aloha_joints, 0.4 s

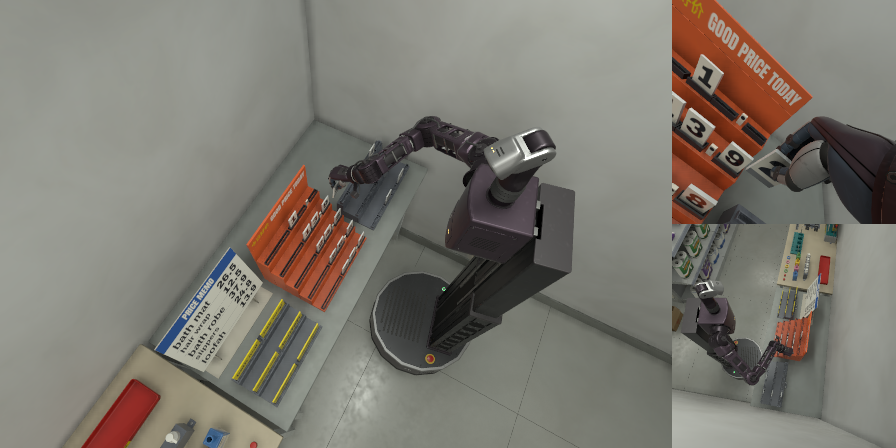R joints 43 44 -65 112 13 -79 75, 515 -154 290, 14 -3 -99, 97 -19 15, 1, tips 12 30 104, 21 43 105, 5 44 106, -8 35 48, -18 35 43. Torso joints 874. Base. Camera 278 558 1483, 14 -42 -90, -95 -30 -1
[0.749, 0.765, -1.135, 1.962, 0.223, -1.375, 1.313, 0.01, 0.012, 0.030, 0.104, 0.021, 0.043, 0.105, 0.005, 0.044, 0.106, -0.008, 0.035, 0.048, -0.018, 0.035, 0.043, 0.874, 0.000, 0.000, 0.000]

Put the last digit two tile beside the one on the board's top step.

[1.164, 0.550, -1.489, 1.761, 0.403, -1.402, 1.505, 0.01, 0.014, 0.038, 0.101, 0.019, 0.039, 0.104, 0.005, 0.040, 0.104, -0.008, 0.036, 0.046, -0.018, 0.035, 0.043, 0.874, 0.000, 0.000, 0.000]
